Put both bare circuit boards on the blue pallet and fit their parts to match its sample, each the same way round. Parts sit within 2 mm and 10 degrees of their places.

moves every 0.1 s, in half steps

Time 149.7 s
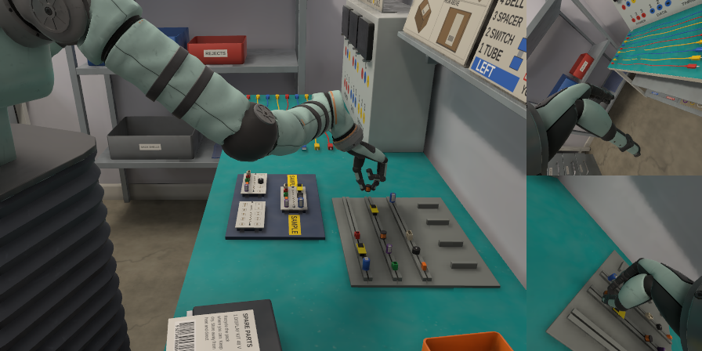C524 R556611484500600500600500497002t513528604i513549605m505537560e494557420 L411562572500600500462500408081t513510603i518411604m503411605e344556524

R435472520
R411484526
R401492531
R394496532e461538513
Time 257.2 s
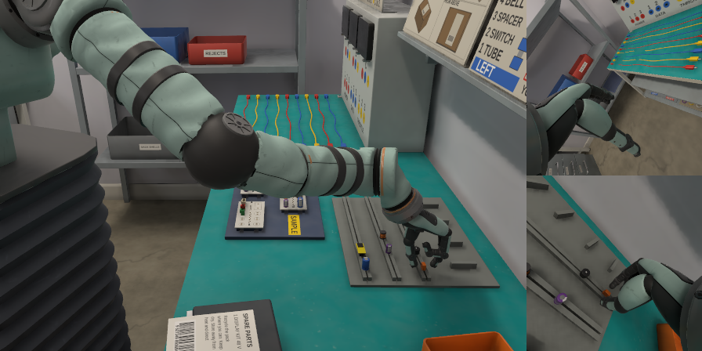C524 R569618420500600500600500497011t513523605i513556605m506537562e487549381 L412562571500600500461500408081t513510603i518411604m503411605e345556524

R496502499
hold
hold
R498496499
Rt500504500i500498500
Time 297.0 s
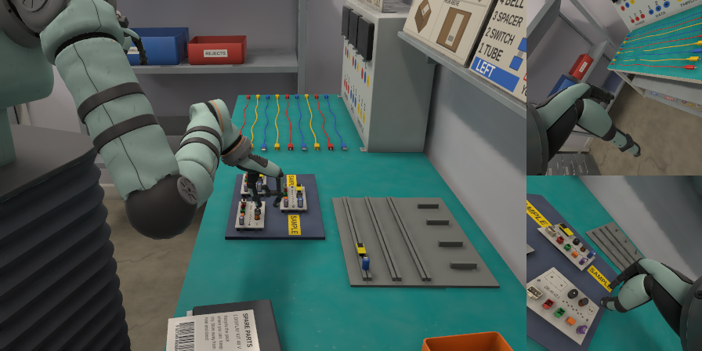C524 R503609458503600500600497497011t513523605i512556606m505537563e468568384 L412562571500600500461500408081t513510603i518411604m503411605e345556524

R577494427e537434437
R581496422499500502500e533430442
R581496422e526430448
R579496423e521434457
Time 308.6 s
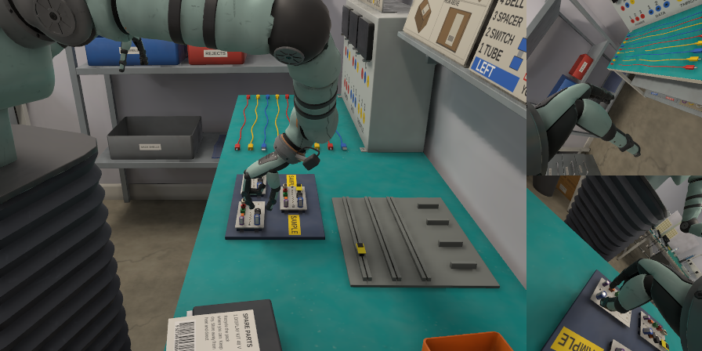C524 R499609457497600499401497515012t512522605i513556605m505537563e510517407 L412562571500600500461500408081t513510603i518411604m503411605e345556524

R525488484500552500500
R531494482500560500500
R533496481502566501500
R534496479503568499500
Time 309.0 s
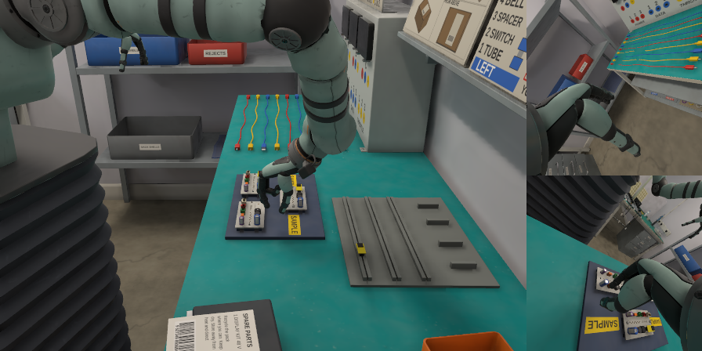C524 R505608454496600500415497553012t512522605i513556605m505537563e509511399 L412562571500600500461500408081t513510603i518411604m503411605e345556524

R532498478501568498500
R531498480500568500500
R533496481500568500500
R533496481501570498500
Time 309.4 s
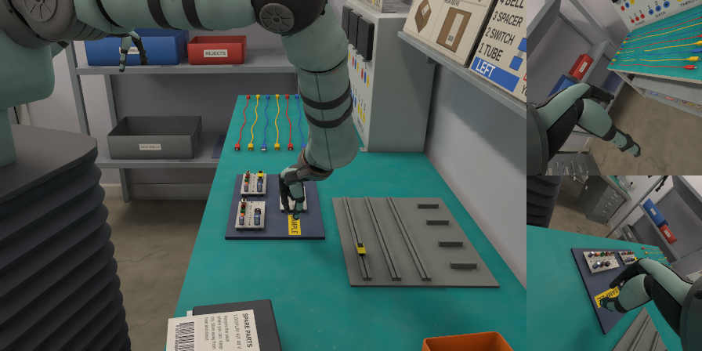C524 R514608449497600502460497592012t512522605i513556605m505537563e507506393 L412562571500600500461500408081t513510603i518411604m503411605e345556524

R531496480501568498500
R531498480501568498500
R533498481501568498500
R533498481501568498500
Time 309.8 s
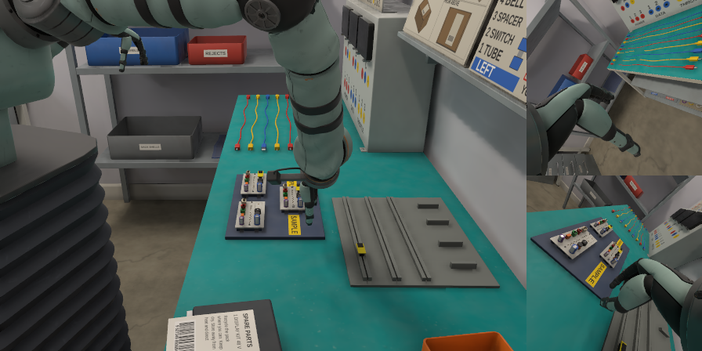C524 R522608445499600502512498599012t512522605i513556605m505537563e504504385 L412562571500600500461500408081t513510603i518411604m503411605e345556524

R531496480503570499500
R534496479503570499500
R534496479501568498500e462550447
R533496481501568498500e463558458
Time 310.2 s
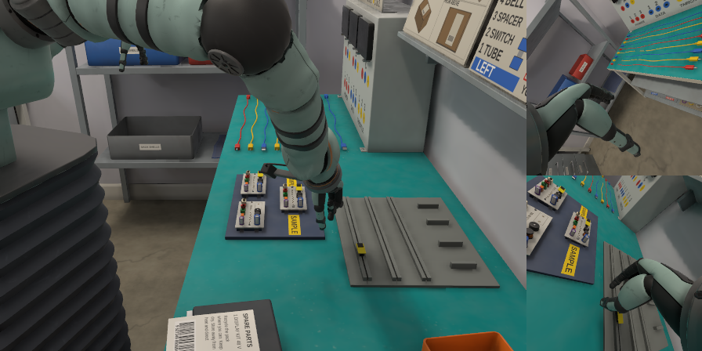C524 R530608440501600502561498580012t512522605i513556605m505537563e496513373 L412561571500600500461500408081t513510603i518411604m503411605e345556524

R534496483501570498500
R534496483501570498500
R534496485501568498500
R531496486501564498500
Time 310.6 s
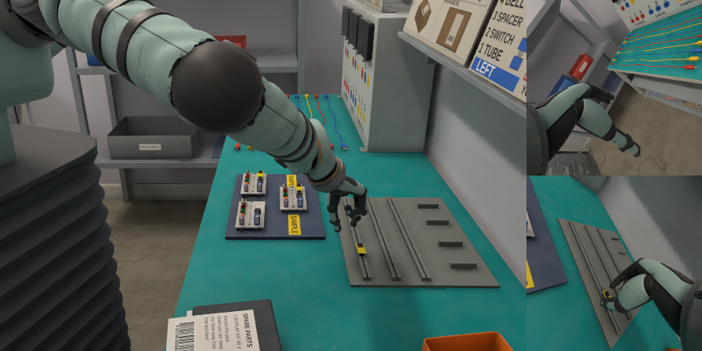C524 R538608436501600501592498538012t512522605i513556605m505537563e489527367 L412562571500600500461500408081t513510603i518411604m503411605e345556524

R527498487501558498500e491552514
R523500490501550498500e498544521
R520504493499542497500
R515510495498532499500
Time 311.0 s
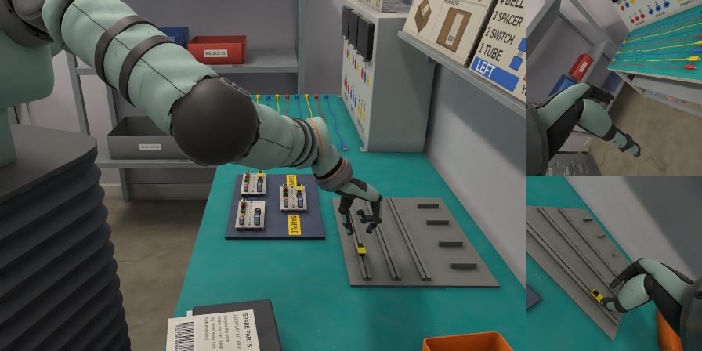C524 R543609434502600500600498506012t512522605i513556605m505537563e487537370 L412562571500600500461500408081t513510603i518411604m503411605e345556524

R507512498500518500500
R503512499501508498500
R499506497
hold
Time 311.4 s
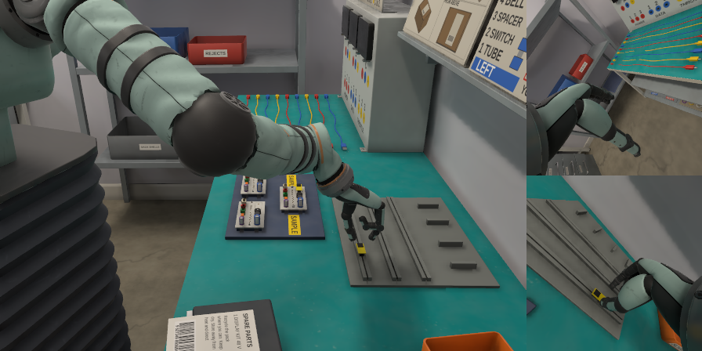C524 R544612433502600500600498497012t512522605i513556605m505537563e487541372 L412562571500600500461500408081t513510603i518411604m503411605e345556524

hold
hold
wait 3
R497504501
R496514500
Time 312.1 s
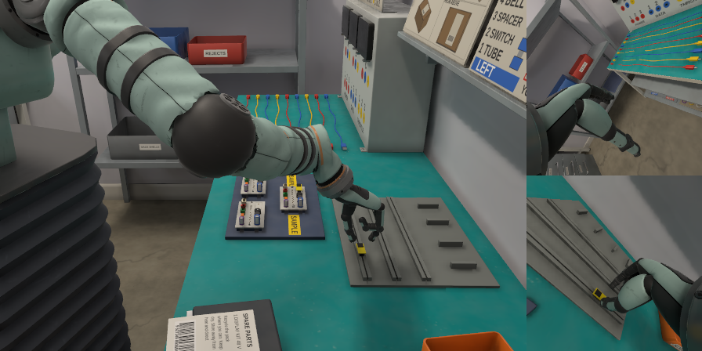C524 R544613433502600500600498497012t512522605i513556605m505537563e486541373 L412562571500600500461500408081t513510603i518411604m503411605e345556524

R496518500
R496520500
R498516499
R498510499
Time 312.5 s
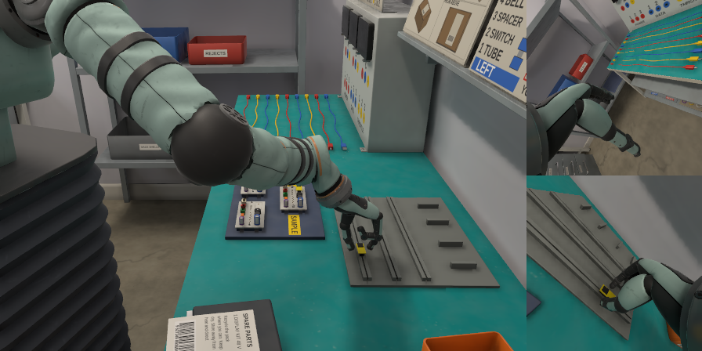C524 R544618434502600500600498497012t512522605i513556605m505537563e486545374 L412562571500600500461500408081t513510603i518411604m503411605e345556524

hold
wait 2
Rt500506499i500496500
hold
Rt500506500i500496500
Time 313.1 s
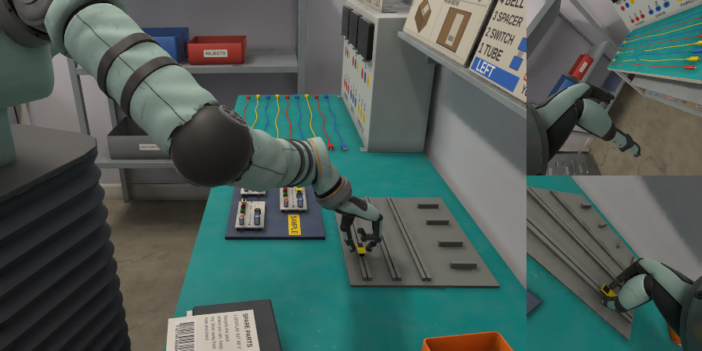C524 R544618434502600500600498497007t512526604i513554605m505537563e485545374 L412562571500600500461500408081t513510603i518411604m503411605e345556524

Rt500504500i500496500
Rt500501500i500496500
Ri500499500m500500499
hold
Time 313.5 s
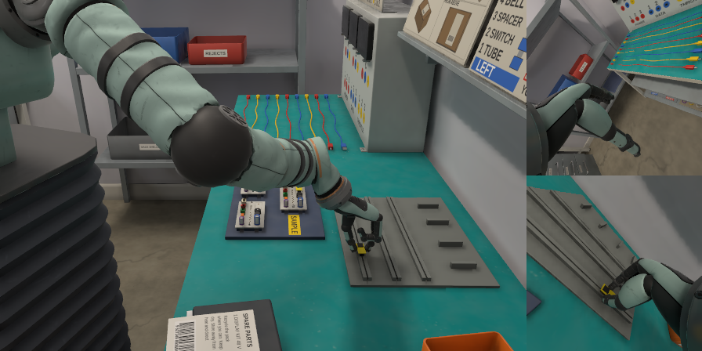C524 R544618434502600500600498497004t512527605i513552606m505537562e485545374 L412562571500600500461500408081t513510603i518411604m503411605e345556524

R498494499
hold
Rm500500499
Rt500502500i500498500
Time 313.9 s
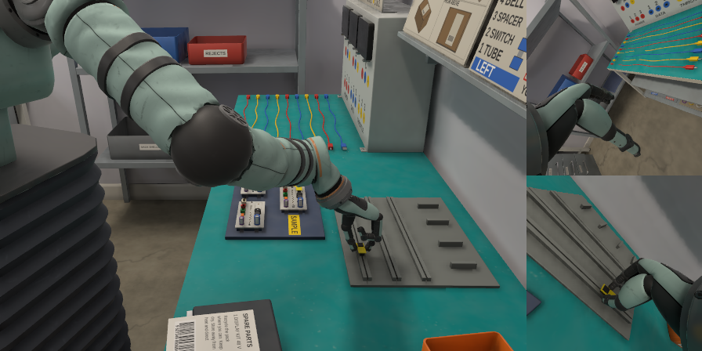C524 R544618434502600500600498497005t512527604i513552606m505537562e485545374 L412562571500600500461500408081t513510603i518411604m503411605e345556524

hold
hold
Ri500498499
hold
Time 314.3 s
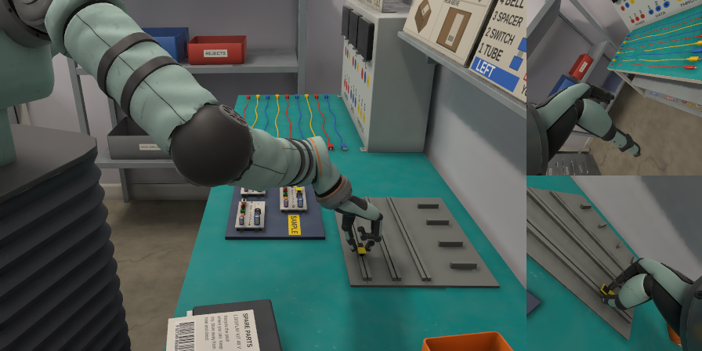C524 R544618434502600500600498497004t512528605i513552606m505537561e485545374 L412562571500600500461500408081t513510603i518411604m503411605e345556524

hold
Rt501502499
hold
hold
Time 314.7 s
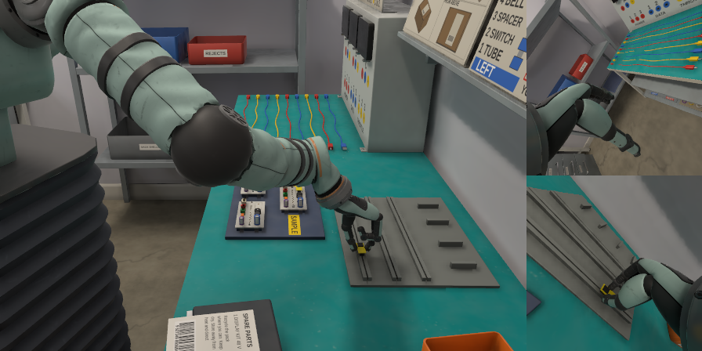C524 R544618434502600500600498497004t513528605i513552605m505537561e485545374 L412562571500600500461500408081t513510603i518411604m503411605e345556524

hold
hold
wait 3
R498488499
R496478499
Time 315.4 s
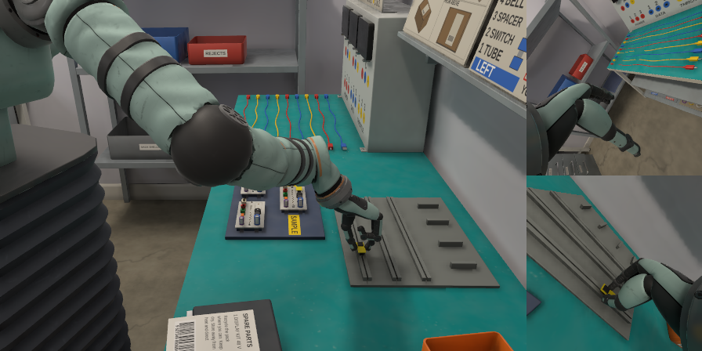C524 R544617434502600500600498497004t513528604i513552605m505537561e486544374 L412562571500600500461500408081t513510603i518411604m503411605e345556524

R495466502
R490458509e509478493
R474460522e507488498
R455470539e502508507
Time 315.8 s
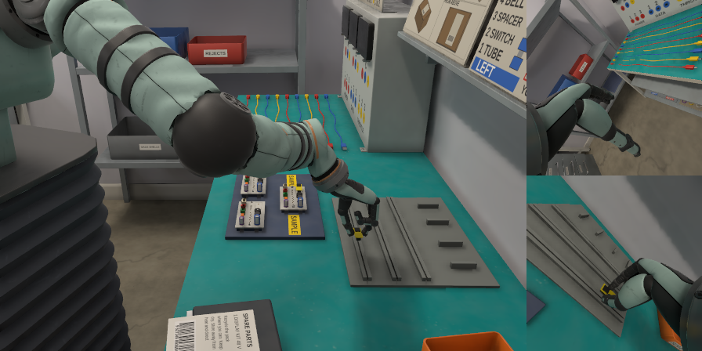C524 R541610436503600500600497497004t513528604i513552605m505537561e487541373 L412562571500600500461500408081t513510603i518411604m503411605e345556524

R437480557e497528518
R425490568e493544529
R421494573500498500500
R418498574
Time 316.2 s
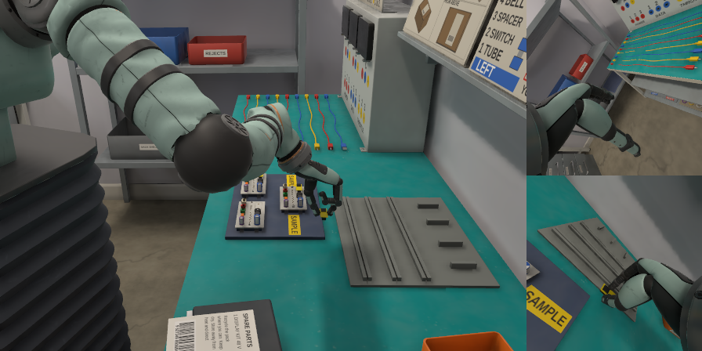C524 R526608450503600500600497497004t513528604i513552605m505537561e485550379 L412562571500600500461500408081t513510603i518411604m503411605e345556524

R418498576
R420498574499498502500e478564562
R424498570e478556562
R428498565502498501500
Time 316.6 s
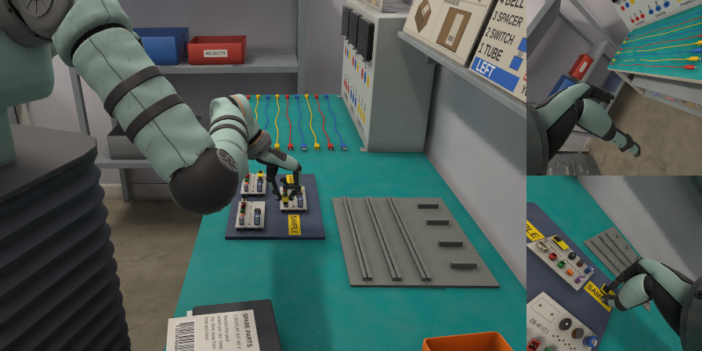C524 R508608467502600500600498498004t513528604i513552605m505537561e479565392 L412562571500600500461500408081t513510603i518411604m503411605e345556524

R441502554
R452510542
R468520527
R484524513e501504515
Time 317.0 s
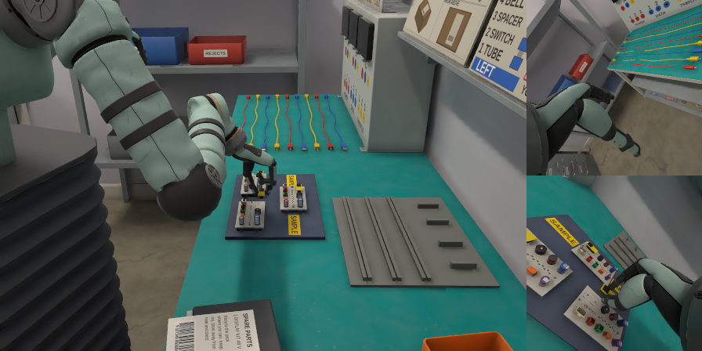C524 R498610476502600500600498499004t513528604i513552605m505537561e473572401 L412562571500600500461500408081t513510603i518411604m503411605e345556524

R492522503
R498516499
hold
R498498499
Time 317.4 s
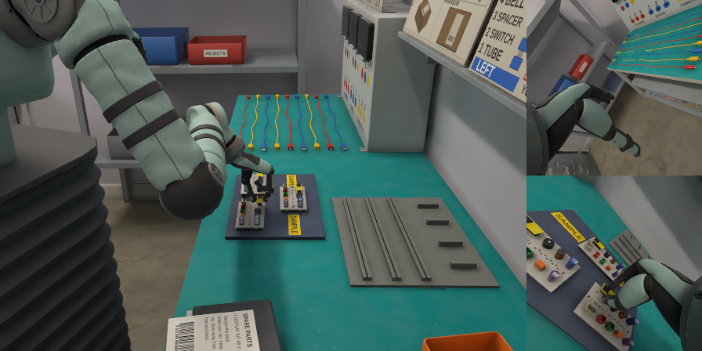C524 R497615477502600500600498499004t513528604i513552605m505537561e474572402 L412562571500600500461500408081t513510603i518411604m503411605e345556524

hold
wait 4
R496498500498500499500
R494498504
R494498504499500497500
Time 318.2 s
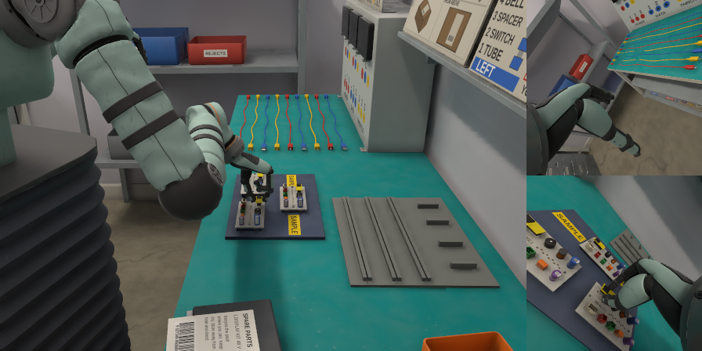C524 R497615477502600500600498499004t513528604i513552605m505537561e473573403 L412562571500600500461500408081t513510603i518411604m503411605e345556524

hold
hold
R496498499
R496500499
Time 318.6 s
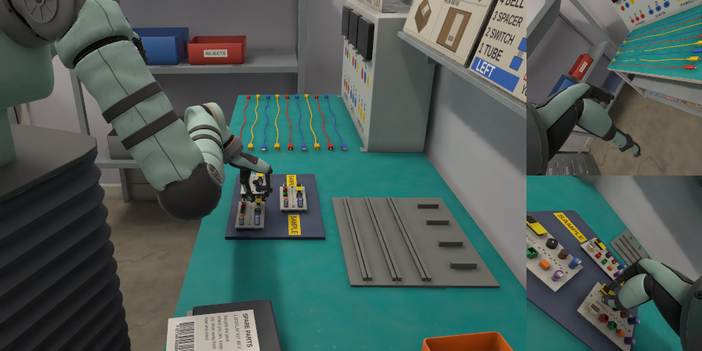C524 R497615478503600499600497499004t513528604i513552605m505537561e473573403 L412562571500600500461500408081t513510603i518411604m503411605e345556524

R498502499
hold
R498500499
R498500499
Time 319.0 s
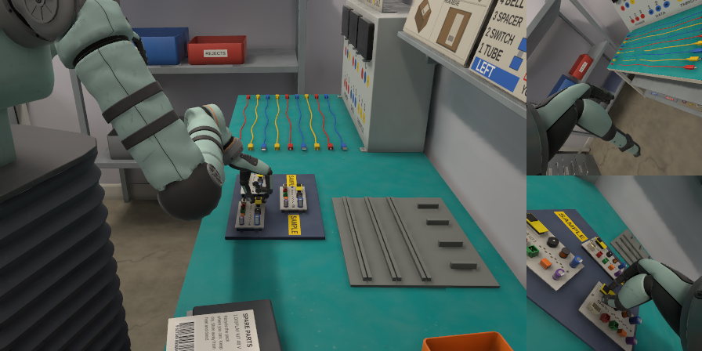C524 R496616478503600499600497499004t513528604i513552605m505537561e473573403 L412562571500600500461500408081t513510603i518411604m503411605e345556524

R498500499
hold
hold
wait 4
R498498499
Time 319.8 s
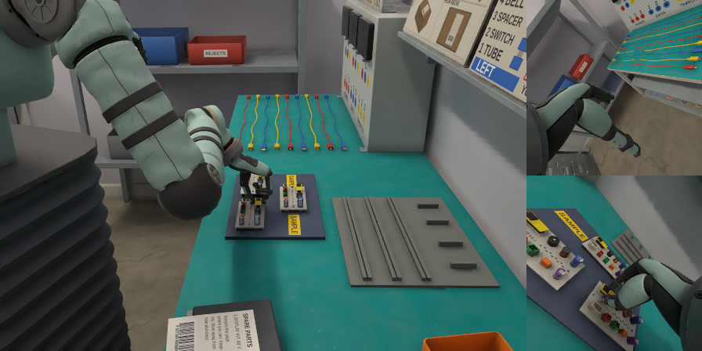C524 R496617478503600499600497499004t513528604i513552605m505537561e473573403 L412562571500600500461500408081t513510603i518411604m503411605e345556524

R498500499
R498500499
hold
hold
Rt499501500i500499500
